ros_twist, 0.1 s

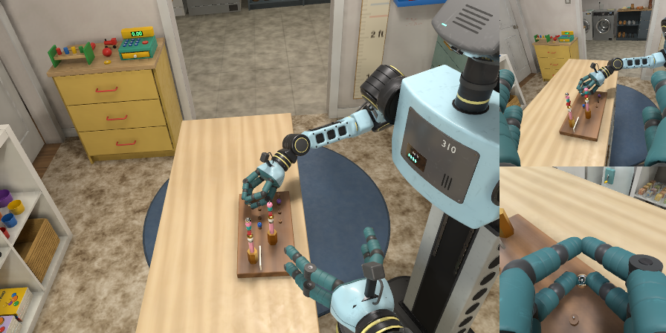R 446 -314 82, 88 29 -38, 31 -95 0, 0, tips 19 -7 130, 19 5 131, -19 11 131, -19 -13 132. L 483 155 407, -14 -99 -10, -99 15 -8, 112, tips 19 66 131, 19 -66 131, -19 -66 131, -19 66 131. Base. Camera 720 483 943, -26 -71 -66, -91 41 -9

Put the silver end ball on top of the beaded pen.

right_twist: {linear: {x: -0.007, y: 0.076, z: 0.113}, angular: {x: -0.01, y: 0.01, z: 0.65}}
right_gripper: {position: 0.000}
right_thumb: {thumb_x: 0.000, thumb_y: 0.000, thumb_z: 0.000}
right_index: {index_x: 0.000, index_y: 0.000, index_z: 0.000}
right_middle: {middle_x: 0.000, middle_y: 0.000, middle_z: 0.000}
right_ring: {ring_x: 0.000, ring_y: 0.000, ring_z: 0.000}
left_twist: {linear: {x: 0.000, y: 0.000, z: 0.000}, angular: {x: 0.00, y: 0.00, z: 0.00}}
left_gripper: {position: 0.112}
left_thumb: {thumb_x: 0.000, thumb_y: 0.000, thumb_z: 0.000}
left_index: {index_x: 0.000, index_y: 0.000, index_z: 0.000}
left_middle: {middle_x: 0.000, middle_y: 0.000, middle_z: 0.000}
left_ring: {ring_x: 0.000, ring_y: 0.000, ring_z: 0.000}
cmd_vel: {linear: {x: 0.000, y: 0.000}, angular: {z: 0.00}}
